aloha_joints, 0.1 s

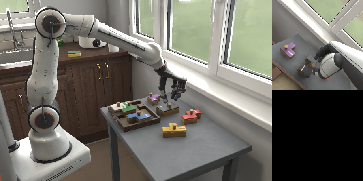R joints 24 7 111 10 32 -36, 618 -193 90, 0 -1 -100, 98 -17 0, 36, tips 21 38 177, 34 95 178, 9 95 178, -14 57 94, -30 56 85. Torso joints 330. Camera -263 -865 616, 64 66 -40, 71 -70 -3
[0.422, 0.117, 1.935, 0.177, 0.551, -0.627, 0.26, 0.021, 0.038, 0.177, 0.034, 0.095, 0.178, 0.009, 0.095, 0.178, -0.014, 0.057, 0.094, -0.030, 0.056, 0.085, 0.330]

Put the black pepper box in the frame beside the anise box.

[0.421, 0.122, 1.942, 0.187, 0.538, -0.630, 0.23, 0.022, 0.042, 0.177, 0.034, 0.090, 0.178, 0.009, 0.091, 0.178, -0.014, 0.057, 0.094, -0.030, 0.056, 0.084, 0.330]
